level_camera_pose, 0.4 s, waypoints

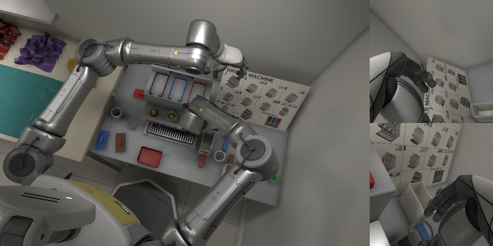R 120 1063 354, 0 100 0, 96 0 28, 39, tips 14 23 134, 26 77 135, 6 78 135, -11 47 60. L 154 752 447, 0 100 0, -99 0 -11, 67, tips 12 -9 134, 26 -92 136, 7 -93 135, -11 -44 71. Base. Camera 1271, 0 94 33, 100 0 0
R530766338500600500596500528039t500500500i500500500m500500500r500500500 L539688362500600500401500489067t500500500i500500500m500500500r500500500 B500500500

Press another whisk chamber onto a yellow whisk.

R510757346500600500597500525024t503541485i497478493m500478492r500499500 L538688362500600500401500489067
